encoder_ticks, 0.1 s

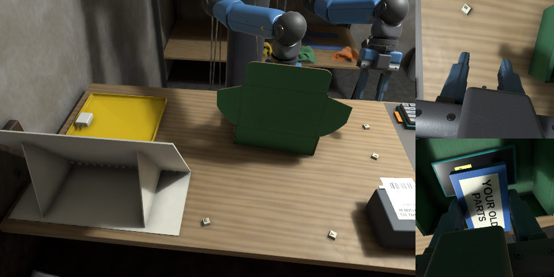R joints -35 21 83 0 -104 46, 473 56 111, 0 -1 -100, -19 -98 1, 59. L joints 21 -4 116 12 -90 -28, 471 312 141, 41 -7 -91, -17 -99 0, 40. Torso joints 758. Base. Camera 1215 -101 683, -71 -4 -70, -5 100 0
1651,2283,2993,2043,864,2566,59,2282,2002,3372,2186,1018,1733,40,758,0,0,2048

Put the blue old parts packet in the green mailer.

1621,2340,2869,2045,938,2591,56,2282,2001,3373,2186,1018,1733,40,758,0,0,2048
